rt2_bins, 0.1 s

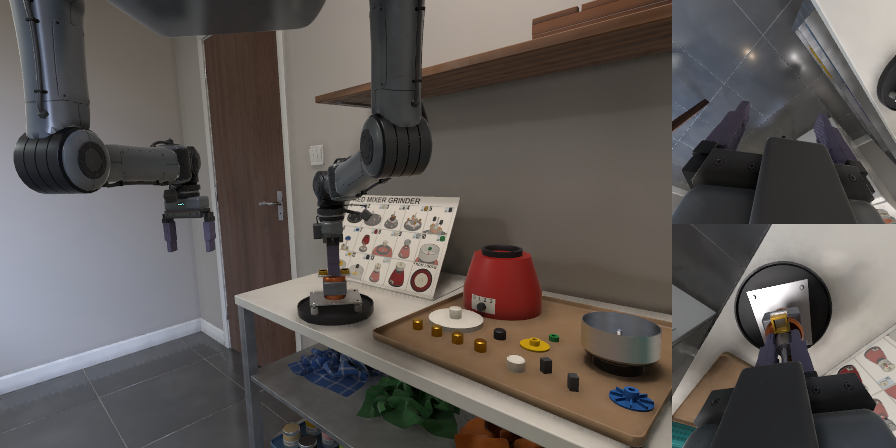R 403 -115 116, 0 0 -100, 99 10 0, 22. L 380 234 189, 0 0 -100, -15 -99 0, 94. Base. Camera -559 -178 365, 99 5 -14, 5 -100 -5

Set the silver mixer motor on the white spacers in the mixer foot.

0 128 128 127 128 128 128 212 128 128 128 128 128 128 0 128 128 128
